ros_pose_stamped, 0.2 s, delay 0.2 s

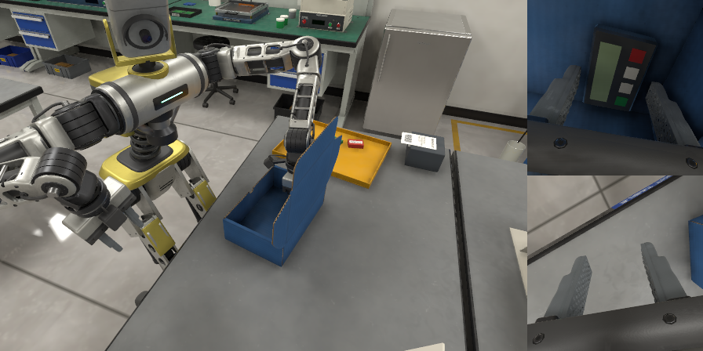R 279 -312 188, 0 28 -96, 0 96 28, 50. L 454 116 32, 11 1 -99, -7 100 0, 65. Base. Camera 752 -517 702, -43 64 -64, 83 56 1
right_pose: {position: {x: 0.2791, y: -0.3116, z: 0.1881}, orientation: {x: 0.002, y: -0.990, z: -0.142, w: 0.002}}
right_gripper: {position: 0.0497}
left_pose: {position: {x: 0.4537, y: 0.1160, z: 0.0324}, orientation: {x: -0.032, y: 0.998, z: 0.002, w: 0.055}}
left_gripper: {position: 0.0651}
base: {forward: 0.0000, left: 0.0000, turn_left: 0.000}

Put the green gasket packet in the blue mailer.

right_pose: {position: {x: 0.2786, y: -0.3116, z: 0.1884}, orientation: {x: 0.002, y: -0.990, z: -0.142, w: 0.002}}
left_pose: {position: {x: 0.4051, y: 0.1238, z: 0.1120}, orientation: {x: -0.033, y: 0.998, z: 0.002, w: 0.055}}
